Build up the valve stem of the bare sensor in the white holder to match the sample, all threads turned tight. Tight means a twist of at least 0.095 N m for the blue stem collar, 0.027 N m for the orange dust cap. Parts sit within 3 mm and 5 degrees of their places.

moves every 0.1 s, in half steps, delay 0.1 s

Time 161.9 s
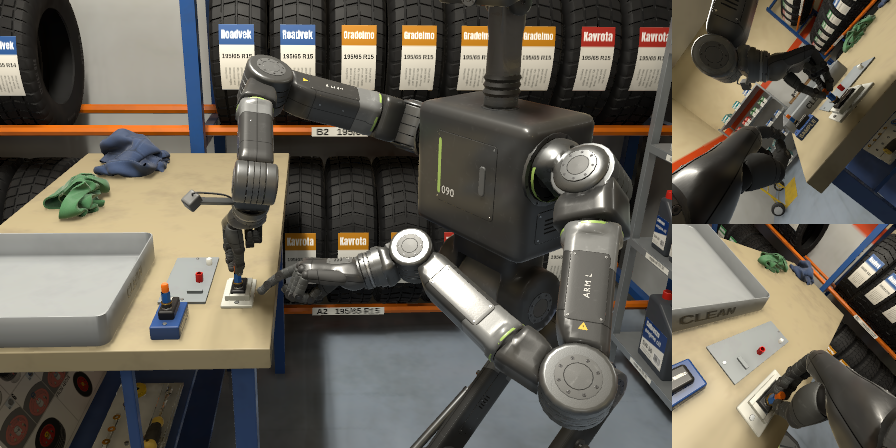C522 R455628516499600500465500594004t515535625i524555626m506555625r490542557l478541552e466552564 L484630477445582485583553483000t532422595i529390622m505460564r490462559l478463555e582627424

R501498503500402500500t500498500i500502500m500502500
R504496501500382500500t500498500i500502500m500503500e501472565
R504498501500376500500t500495500i500509500m500507500r500499501l500500501
R503496503500378500500i499508499r500498503l500500503e503486599
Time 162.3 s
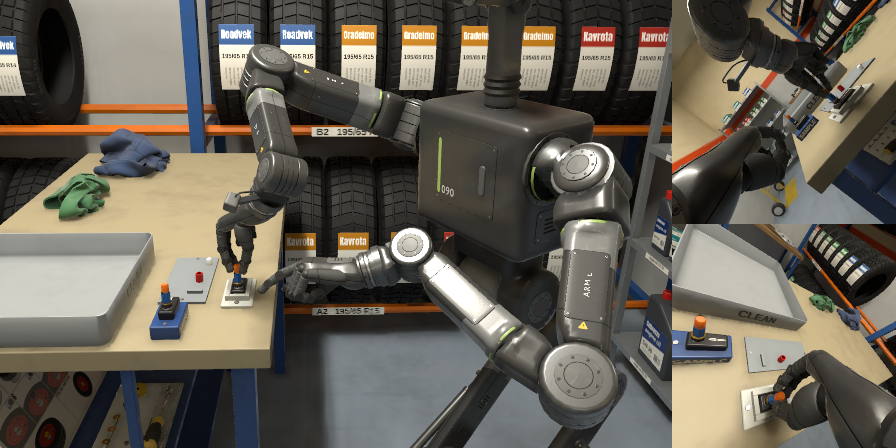C522 R455628516500600500415500552010t515533625i524557626m506558625r490542557l478541552e466547571 L484630477445582485583553483000t532422595i529390622m505460564r490462559l478463555e582626424

R503498503500378500500t500498500i500505499r500497504
R501498503500378500500r500499506l500500503e503534631
R501498503500380500500l501498503
R499496504498388499500i500499500r500501503l501498503
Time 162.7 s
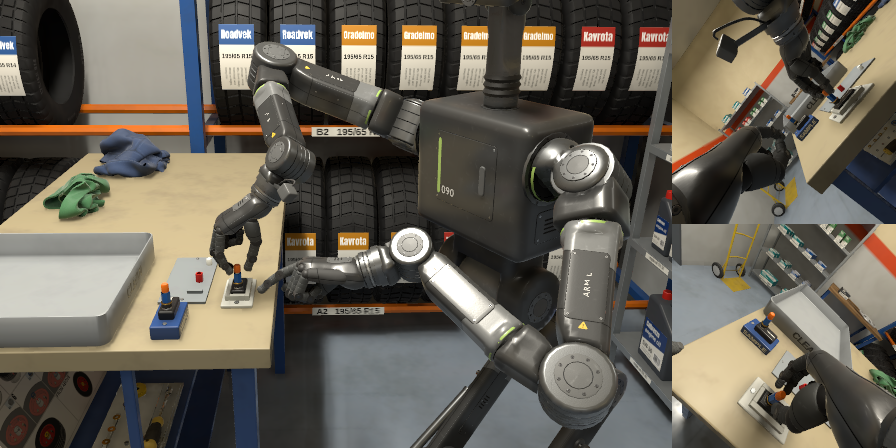C522 R455628516500600501405500470018t515530625i524564625m506563625r490540563l478541556e466548593 L484630477444582485583553483000t532422595i529390622m505460564r490462559l478463555e582626424

R499496502498400499500r500500502l501499503e523518580
R500496500498412499500
R501498498498424499500r500500501l500500501
R498498499498432499500
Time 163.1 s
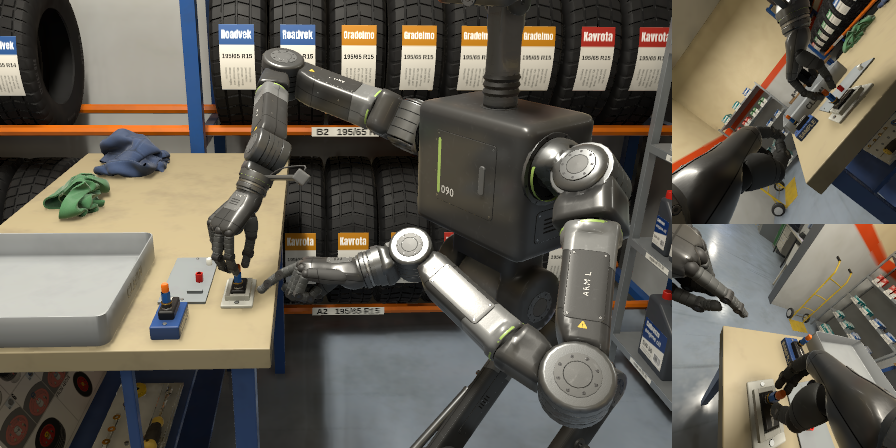C522 R455628517500600501446501416018t515530625i524563625m506563625r490540566l479539559e470553610 L484630477445582485583553483000t532422595i529390622m505460564r490462559l478463555e582627424

R498498499498436499500e501524517
R498496499498436499500e494550513
R500498500500432500500e489568509
R500498500500430500500e486568498 Le500500500
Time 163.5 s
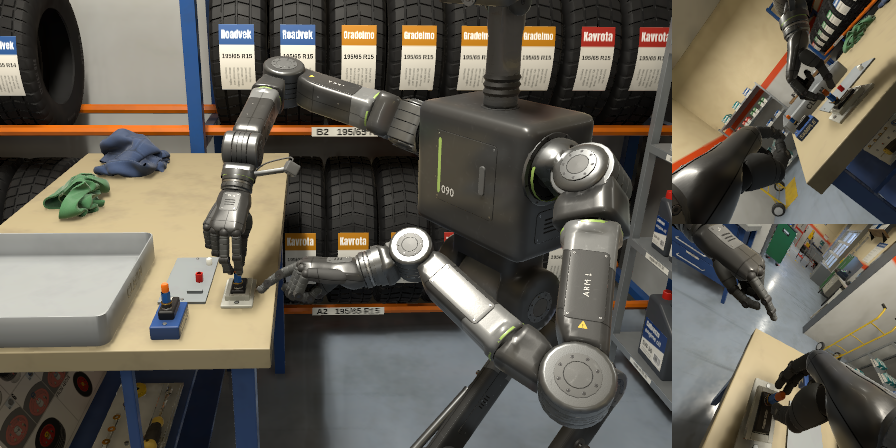C522 R455627516500600500488500401018t515530625i524563625m506563625r490540566l479539560e470558614 L484630477445582485583553483000t532422595i529390622m505460564r490462559l478463555e582626424

R500498500500426500500e483566480
R501498498500410500500e478562462
R503500499500394500500
R503500499500384500500
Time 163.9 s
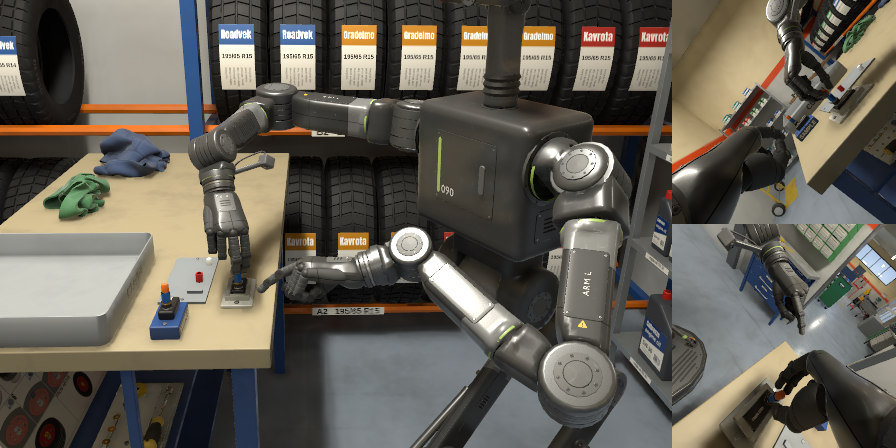C522 R455628517500600501544501410018t515530625i524563625m506563625r490540566l479539560e467571611 L484630477445582485583553483000t532422595i529390622m505460564r490462559l478463555e582626424

R501496496499380502500
R501498496500376500500e477500384
R503498497502374501500t500503500i500498500m500498500e485486380
R503498499501374503500t500506500i500495500m500495500
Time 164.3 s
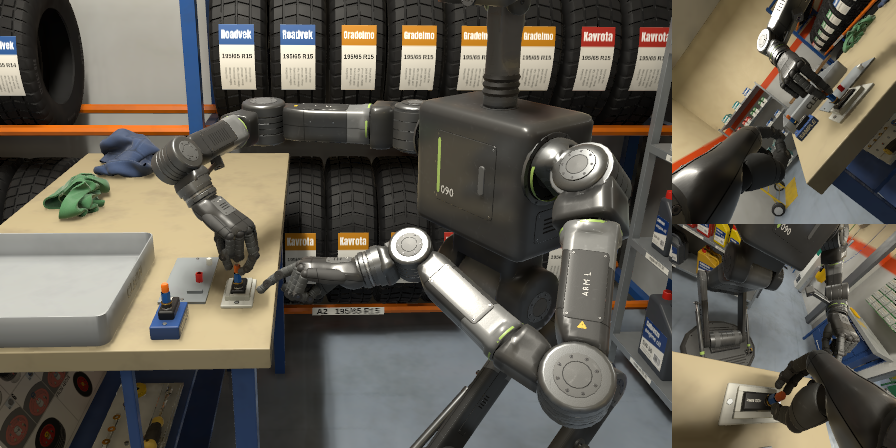C522 R455628516501600499596499473018t515530625i524563625m506563625r490540566l479539560e462575592 L483630477445582485583553483000t532422595i529390622m505460564r490462559l478463555e582626424

R503496499501380503500i500495500e500480399
R500496500503420503500t500505500i500495500m500495500
R500496500503466503500t500505500i500495500m500495500
Rt500506500i500494500m500495500
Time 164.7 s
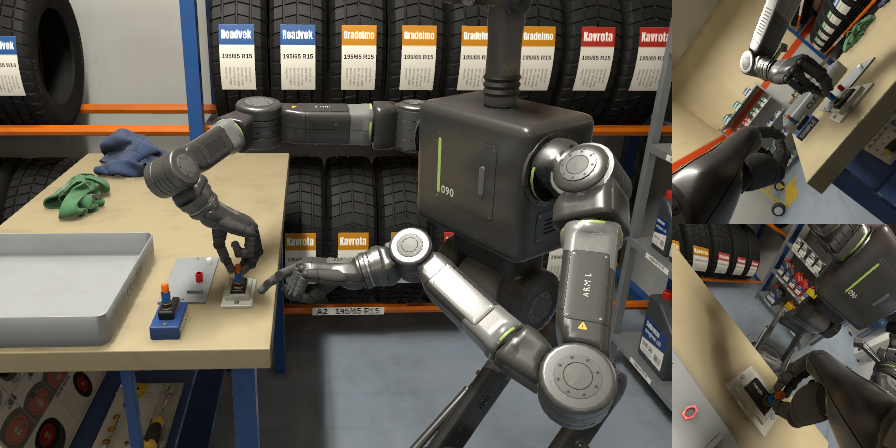C522 R455628516501600499592500538007t515536625i524558626m506557625r490540566l479539560e461572573 L484630477445582485583553483000t532422595i529390622m505460564r490462559l478463555e582626424

Rt500503499i499498499m500499499
Rt501508497i499498498m500498498r500500499l500500499
Rt501510496i499498498r500500497l501500497
R502498501499520502500i499496499m500497499
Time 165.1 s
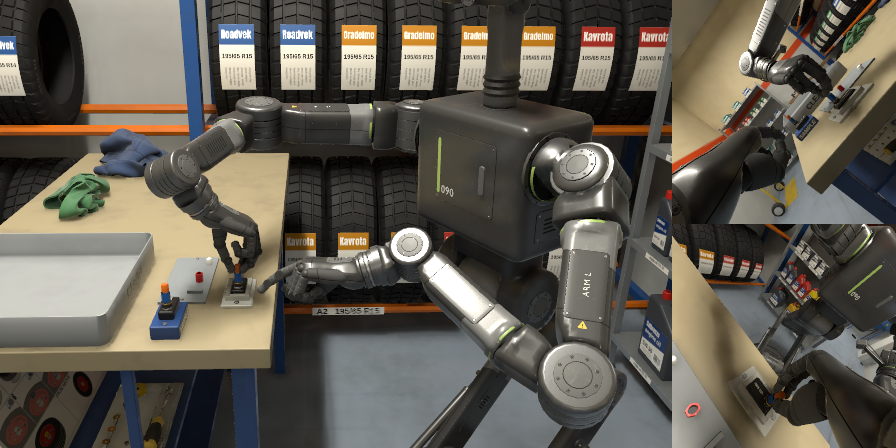C522 R455628516500600500592500539004t515537625i524556625m506556625r490540565l479539559e461572572 L484630477445582485583553483000t532422595i529390622m505460564r490462559l478463555e582626424

R501498503499566502500m500496498r500500497l501501497e497502549
R501500504500606500500i499494498r500500497l501500497
R501500504500624500500r500500497l500500498e505502606
R501498504500624500500i499495498r500500497l500500498
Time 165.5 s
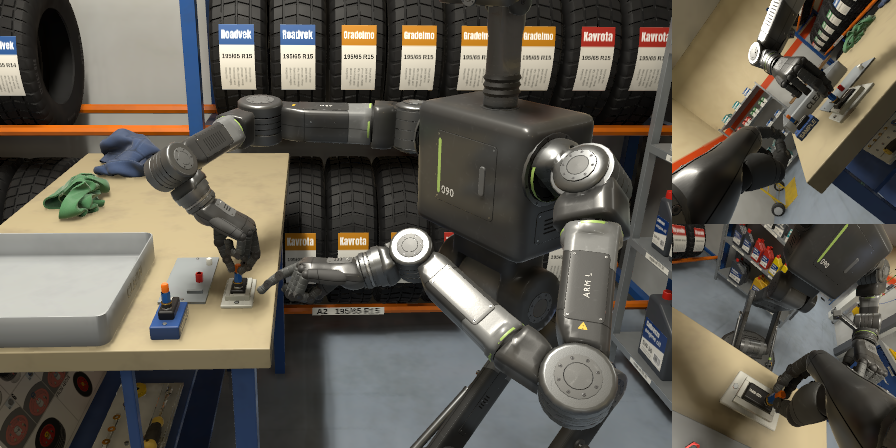C522 R455628516499600501600501490003t515538624i524556625m506556625r491540561l479539555e461573581 L484630477445582485583553483000t532422595i529390622m505460564r490462559l478463555e582626424

R501498503498626499500e521488615
R502498501497624501500i499497499r500501497l500501498
R504498501497618501500
R504498501497610501500e530474578
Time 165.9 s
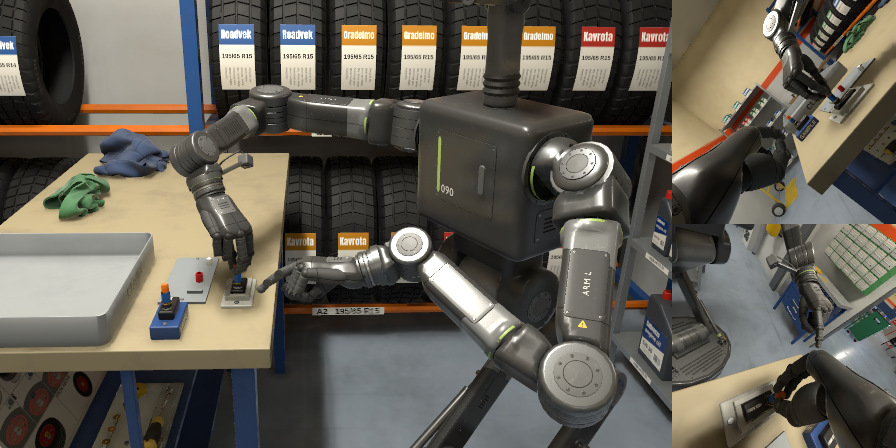C522 R454628517499600501558502418003t515537624i524556625m506556625r491540558l479540553e464571603 L483630477445582485583553483000t532422595i529390622m505460564r490462559l478463555e582626424

R504496501496594501500i499496499r499501499l500501499
R504496499497582501500
R504498499498576499500e514472521
R504498499500574500500r500502499l500501499
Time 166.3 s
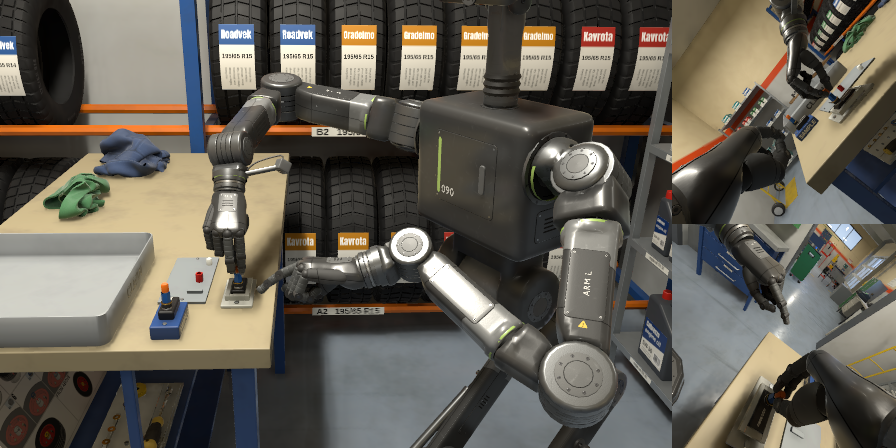C522 R455628517499600501497501400003t515538624i524556626m506556625r490541557l478541552e469566615 L484630477445582485583553483000t532422595i529390622m505460564r490462559l478463555e582626424

R504498499500574500500e501498504
R503498499500572500500
R501498498499578502500
R503498499499588502500
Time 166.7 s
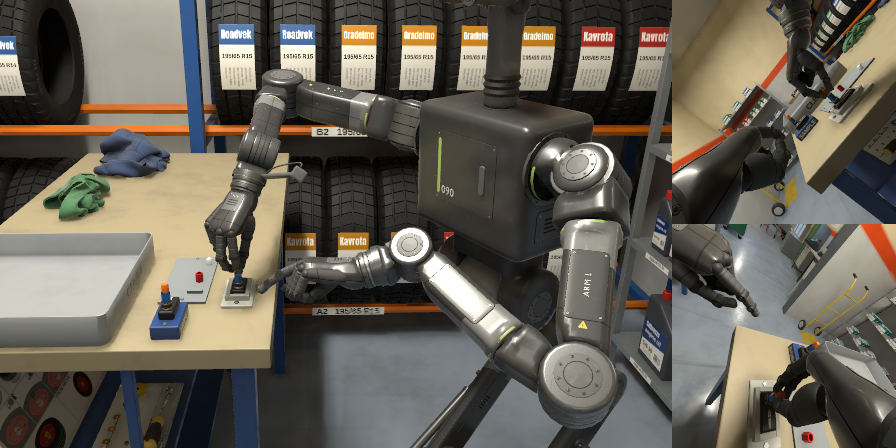C522 R455628517500600501449501414003t515538624i524556626m506556625r490543556l478542551e470564615 L484630477445582485583553483000t532422595i529390622m505460564r490462559l478463555e582626424

R503498497499596502500
R501498496500608500500e469488411
R501498496500618500500
R501498498500624500500e475486377
